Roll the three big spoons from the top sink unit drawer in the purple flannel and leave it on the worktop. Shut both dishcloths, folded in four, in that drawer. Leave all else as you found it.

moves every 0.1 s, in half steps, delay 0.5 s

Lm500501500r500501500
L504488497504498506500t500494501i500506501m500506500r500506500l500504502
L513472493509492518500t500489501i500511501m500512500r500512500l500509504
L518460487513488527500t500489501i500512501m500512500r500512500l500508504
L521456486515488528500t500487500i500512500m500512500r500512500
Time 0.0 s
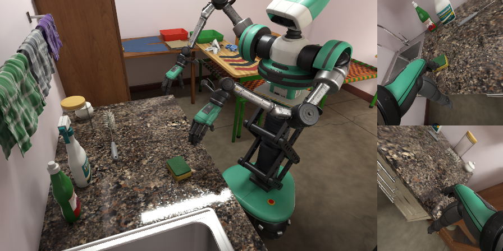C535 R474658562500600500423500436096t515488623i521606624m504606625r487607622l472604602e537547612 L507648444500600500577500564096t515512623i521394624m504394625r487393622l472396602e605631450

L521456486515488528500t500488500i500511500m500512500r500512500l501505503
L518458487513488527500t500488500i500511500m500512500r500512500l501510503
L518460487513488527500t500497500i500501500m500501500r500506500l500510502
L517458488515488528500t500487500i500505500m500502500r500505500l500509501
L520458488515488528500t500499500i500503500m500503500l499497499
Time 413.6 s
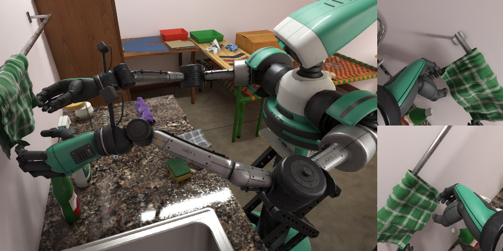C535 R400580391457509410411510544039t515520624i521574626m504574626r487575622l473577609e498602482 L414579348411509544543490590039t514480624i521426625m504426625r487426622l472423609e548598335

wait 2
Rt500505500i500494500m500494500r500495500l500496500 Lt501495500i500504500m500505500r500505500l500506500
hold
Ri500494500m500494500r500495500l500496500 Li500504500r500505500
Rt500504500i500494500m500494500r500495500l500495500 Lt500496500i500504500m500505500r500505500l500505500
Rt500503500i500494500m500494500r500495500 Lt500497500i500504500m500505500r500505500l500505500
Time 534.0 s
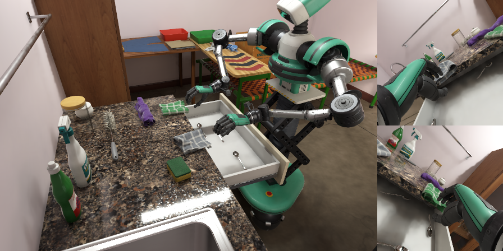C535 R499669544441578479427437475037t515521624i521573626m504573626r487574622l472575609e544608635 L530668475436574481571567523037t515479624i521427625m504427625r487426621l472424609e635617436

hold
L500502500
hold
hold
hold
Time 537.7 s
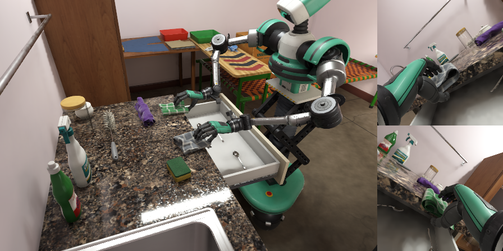C535 R483671537430567476437426478061t515509624i522585626m504585626r488586622l472588609e542612626 L508671467430567475563574522062t515492624i521415625m504415625r487414621l473412609e623622442

R501500503t500501500r500498500l500497500 L502500501t500497500r500503500l500503500
Rt501507500i499497500m500498500r500495500l500495500 Lt500491500i500504500m500502500r500505500l500505500
R504502502499498502500t500502500i499498500r500498500l500498500 L504500502t500496500i500502500r500502500l500502500
Rt500505500i500495500m500495500r500495500l500495500 Lt500495500i500505500m500505500r500505500l500505500
R504502502500500500500t500503500i500495500m500495500 L504502502i500505500m500505500
R504500502t500504500m500494500r500495500l500495500 L504502502t500496500m500505500r500505500l500505500
R504500500t500504500i500495500m500495500r499496500l500497500 L504500500i500505500m500505500r500504500l500503500
R504500502t500504499i500497499m500498499r499494500l500495500 L504500500t500494500m500502500r500505500l500505500
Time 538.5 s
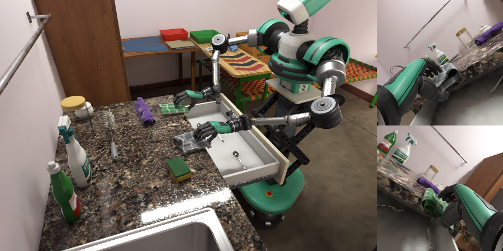C535 R483671537430567476437426478057t515512625i521584626m504584626r488583622l472584609e542612626 L508671467430567475563574522056t515487624i521417625m504415625r487417621l473416609e623622442

R504500502t501516497i500491498m500495498 Lt501481497i500510499m500505499r500505500l500505500
Rt500503500i500496500m500495500r500496500l500496500 L504500502t500498500i500504500m500505500
R504502500t500502501i500497501r500497499l500497500 L504500502t500499500i500504500m500505500r500504500l500503500
Rt499499501i500498501m500497501r500495500l500495500 L504500502t499503501i500503500m500504500r500505500l500505500
R504498500t500502500i500496500m500496500 L504498502m500505500
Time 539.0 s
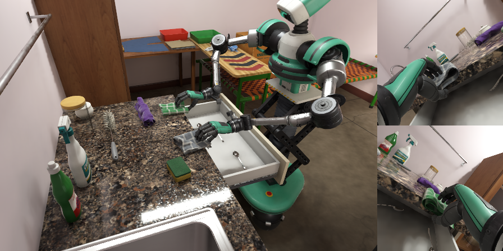C535 R484672538430567475437425478045t515517624i521577626m504577626r488577622l472579609e542612626 L509672467430567475563574522045t515483624i521423625m504422625r487423621l473421609e623622442

R504496502t501511498i500494499m500496499r500494500l500495500 L504498502t501493499i500504499m500502499r500505500l500505500
R504496502t502525493i500487497m500493498l500496500 L504496502t500500501i500501500m500502500r500502500l500502500
R504496502t504537485i499480494m500489497r500496500l500496500 L504496502t500497500i500503500m500505500r500505500l500505500
R504496502i499483494m500490497r500496500l500496500 L504494500t500498501i500502501m500504501
R505496503t502519490i499486495m500491497r500495500l500495500 L504494502t500496500i500503500m500505500r500505500l500505500
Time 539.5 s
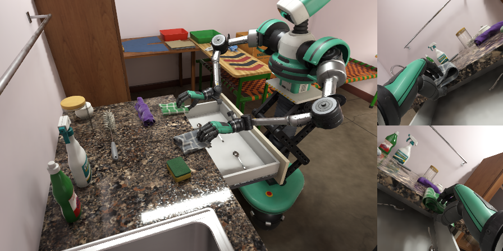C535 R485672538430567476437425478033t515523624i521571625m504571625r487570622l472572609e542612626 L509672467430567475563574522031t515476624i521431625m504429625r487430621l473428609e624623442

R505496503t503518491i500484495m501493498r500495500l500495500 L504494502t500496500i500504500m500505500
R504496502t503519490i500483494m501493498r500496500l501496500 L504496502t500496500i500505500m500505500r500505500l500505500
R504496502i500482494m501492498r500497500l501497500 L504496502t500496500m500505500r500505500l500505500
R504496502t502521489i499481493m500491498r500497500l500497500 L504494502t500496500i500504500m500505500r500505500l500505500
R504494502r500497500l500497500 L504494500t500495500i500505500m500505500r500505500l500505500
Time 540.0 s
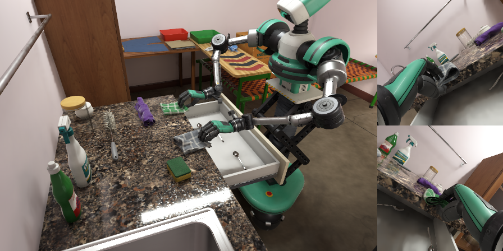C535 R486671538430567475437425478000t517546618i520561624m504561623r487564622l472566609e542612627 L510671468430567475563574522022t515471624i521434625m504435625r487436622l473434609e624622441

R504494502t503522488i499481492m500491497l500497500 L504494500t500495500i500505500m500505500r500505500l500505500
Rt503523488i499480492m500491496r500497500l500497500 L504496502t500495500i500505500m500505500r500505500l500505500
R503496499 Lt500495500i500505500m500506500r500505500l500505500
Ri500479492m500490496 Lt500494500i500506500m500506500r500505500l500505500
R500498500t504524487l500499500 Lt500493499i500506499m500507499r500505500l500505500
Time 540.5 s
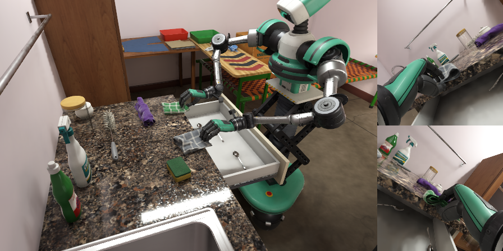C535 R487670539430567475437425478000t517546619i521560625m504559624r487558622l472560609e542612628 L511670468430567475563575522010t515466624i521440625m504442625r487443622l473441609e625622441

Ri500478491r500499500 Lt500492499i500508498
Rm501490496r500498500l500499500 Lt501483495i499510497m501506497
Rt501524486m501490496l500498500 Lt503468486i498517493m501510494
Lt505456476i497524488m502514492
Ri492480492r500499500 Lt505457476i496524488
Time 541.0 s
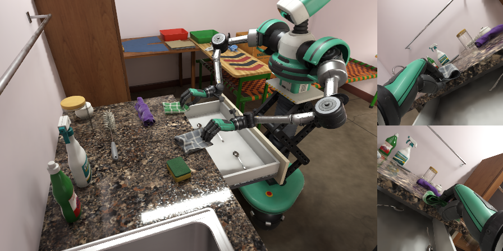C535 R487669539430567475437425478000t516546620i520561625m504559624r487555622l472556609e543611629 L512669468430567475563575522001t515463625i521445626m504447627r487450622l473448609e626621441

Rt502524487
Rm501490496
Rt502525486i491480491m501489495r500499500l500499500
Rr500498500l500498500
hold
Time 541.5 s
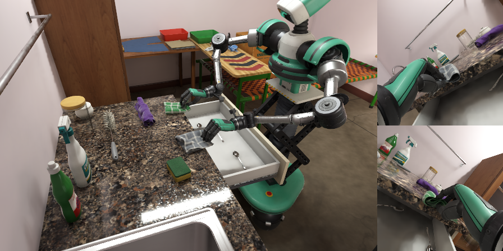C535 R487669539430567476437425478000t518548620i528558625m503556625r487553622l472554609e543611629 L512669468430567475563575522000t515460625i523448626m502450626r487453622l473451609e626621441

Ri489481492
Rt502525485
hold
Ri495476490m502488495
Ri496475489
hold
Rm502487494r500499500
Rl500499500
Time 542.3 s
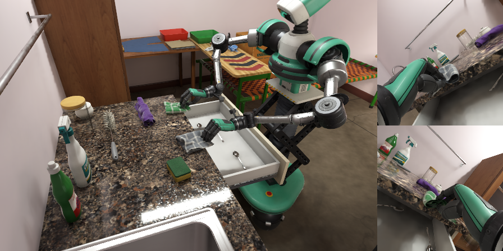C535 R487669539430567476437425478000t515549620i525559626m503557625r487550622l472552609e543611629 L512669468430567475563575522000t515459625i522447626m501450626r487453622l473451609e626621441

R504496500499500502500 L504494502499500502500
R514486503497500505500 L513484505497502505500
R522478505496500509500 L521478506496502509500
R524476505497500510500e500494504 L525476508497500510500
R527478505498500508500e499494502 L527478509498500508500
R528480503496500507500e500496504 L528480507497500505500
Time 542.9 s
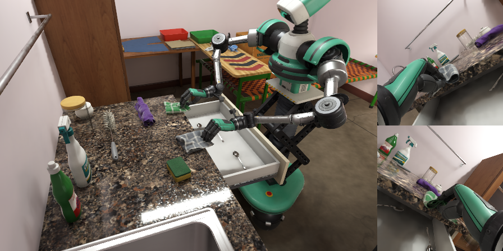C535 R487669539429567475437425478000t515549620i523560627m504557626r487549622l472552609e543611629 L512669468430567475563575522000t515459625i522447626m501450626r487453622l473451609e626621441

R528482503497500505500 L529482505497500505500
R528482503499500506500 L528482507497500505500
R530484504 L529484508500500504500
R532490503498500504500 L531488509500500504500
R532494503 L532494507e516492495
